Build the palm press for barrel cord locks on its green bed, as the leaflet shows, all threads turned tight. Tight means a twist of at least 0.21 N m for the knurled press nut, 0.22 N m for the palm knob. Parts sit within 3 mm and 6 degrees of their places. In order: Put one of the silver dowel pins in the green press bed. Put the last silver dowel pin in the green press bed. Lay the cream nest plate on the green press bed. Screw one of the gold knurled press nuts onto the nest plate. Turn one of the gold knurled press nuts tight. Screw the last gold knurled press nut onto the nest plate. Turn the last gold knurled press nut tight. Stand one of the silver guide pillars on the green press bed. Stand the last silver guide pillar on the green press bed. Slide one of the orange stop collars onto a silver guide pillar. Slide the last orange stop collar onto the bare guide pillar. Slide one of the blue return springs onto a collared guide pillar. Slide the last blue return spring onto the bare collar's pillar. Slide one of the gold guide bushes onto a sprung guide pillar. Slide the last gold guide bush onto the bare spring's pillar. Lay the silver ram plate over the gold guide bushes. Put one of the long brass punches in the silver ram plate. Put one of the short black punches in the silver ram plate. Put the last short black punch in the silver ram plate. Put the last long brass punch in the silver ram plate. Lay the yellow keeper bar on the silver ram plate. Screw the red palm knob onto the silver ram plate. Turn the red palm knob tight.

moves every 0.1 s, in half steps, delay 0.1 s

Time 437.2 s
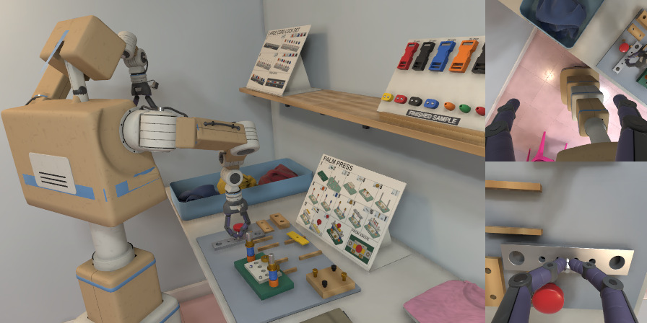C518 R481674570500600500406500466001t500493645i500510645e494571529 L401566614500600500584500445126t500575646i500426647e348496602

R501456494500516500500t500513494i500482492
R502446486500528500500t500514493i500481491
R507438473500536500500t500515492i500478489 L498498496
R511434456500538500500t500516491i500476487
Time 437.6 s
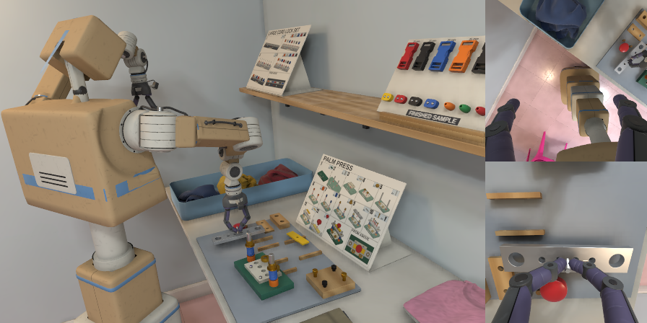C518 R481667569500600500403500476001t500493645i500511645e498567527 L401566614500600500584500445126t500575646i500426647e348496602

R514434448500538500500
R515436444498538500500e537464455
R517438443498536500500e532446462
R515440444498536500500e528440462
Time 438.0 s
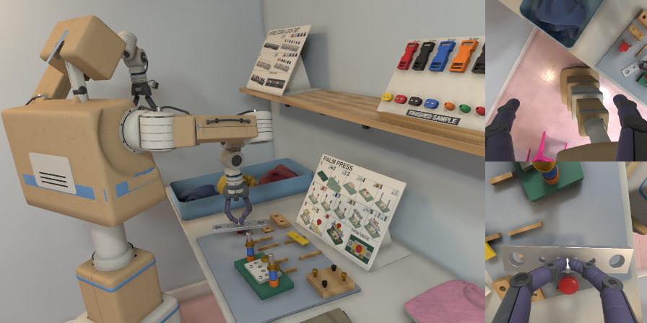C518 R484654559501600501400501503001t500493645i500510645e507561517 L401566614500600500584500445126t500575646i500426647e348496603

R513440442498538502500e527444454
R515440440498538502500e524446451 Le504500500
R516452436498538500500e521460445
R520464431498538500500e519466439
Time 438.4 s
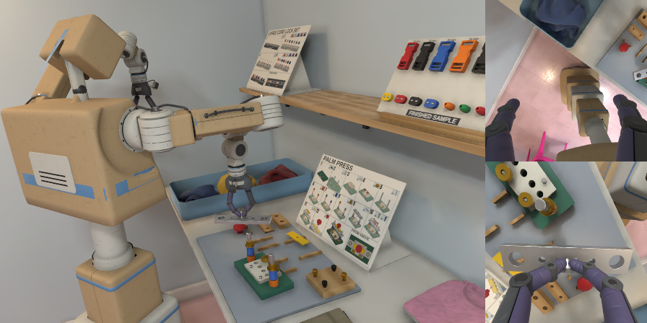C518 R488642548500600501404500530001t500493645i500510645e513549507 L401566614500600500584500445126t500575646i500426647e348496603

R521480425498538500500e518474433
R521490423498536500500e517490425
R520494421498536500500e512502422
R522498419498538500500e509506414
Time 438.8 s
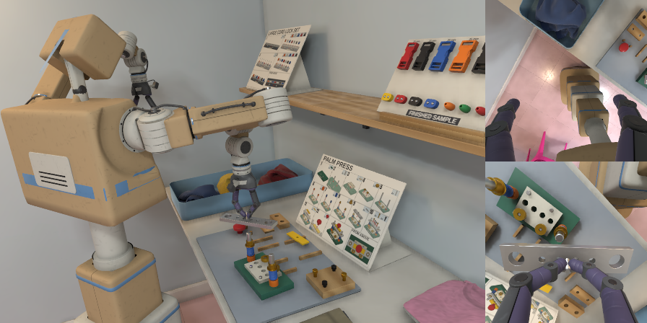C518 R493637533501600501416500554001t500493645i500510645e517544492 L402566614500600500584500445126t500575646i500426647e348496602

R523496423500536500500
R521498423500536500500
R516500436498538500500
R510504452498538500500
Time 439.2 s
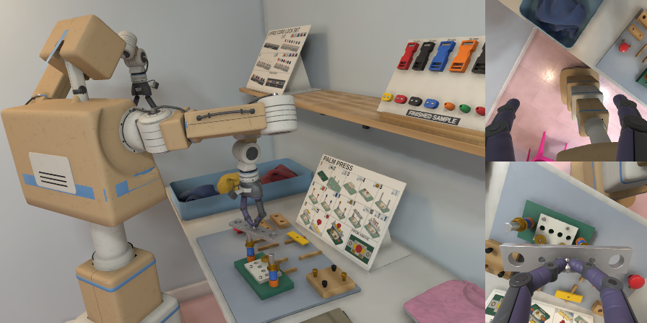C518 R498638516500600501434500575001t500493645i500510645e518546472 L402566614500600500584500445126t500575646i500426647e348496603

R505508473498538500500
R501510490500534500500
R498506498500522498500
hold
